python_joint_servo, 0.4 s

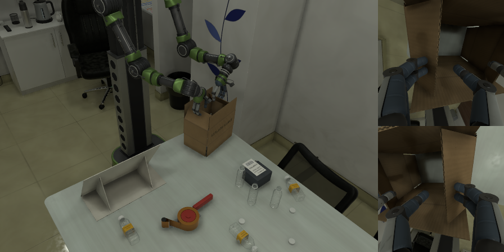R joints -12 25 70 -126 88 -83, 594 12 1032, -2 24 -97, 11 -96 -25, 49, tips 0 -33 146, 12 33 147, -12 33 147. L joints 8 16 84 -125 97 -83, 571 169 1031, 3 -24 -97, 11 -96 25, 49, tips 0 33 146, 12 -34 147, -12 -34 147. Torso joints 822. Base. Camera 1639 -1123 2131, -56 55 -62, 69 72 2
right.servo_j([-0.206, 0.435, 1.222, -2.201, 1.544, -1.454])
right.gripper.move(0.049)
right.move_thumb(0.000, -0.033, 0.146)
right.move_index(0.012, 0.033, 0.147)
right.move_middle(-0.012, 0.033, 0.147)
left.servo_j([0.148, 0.271, 1.464, -2.185, 1.695, -1.457])
left.gripper.move(0.049)
left.move_thumb(0.000, 0.033, 0.146)
left.move_index(0.012, -0.034, 0.147)
left.move_middle(-0.012, -0.034, 0.147)
torso.move(0.822)
base.move(0.000, 0.000, 0.000)

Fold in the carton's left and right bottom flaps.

right.servo_j([-0.199, 0.459, 0.998, -2.055, 1.440, -1.638])
right.gripper.move(0.047)
right.move_index(0.012, 0.031, 0.146)
right.move_middle(-0.012, 0.030, 0.147)
left.servo_j([0.155, 0.277, 1.272, -2.069, 1.597, -1.613])
left.gripper.move(0.046)
left.move_index(0.012, -0.030, 0.147)
left.move_middle(-0.012, -0.031, 0.147)
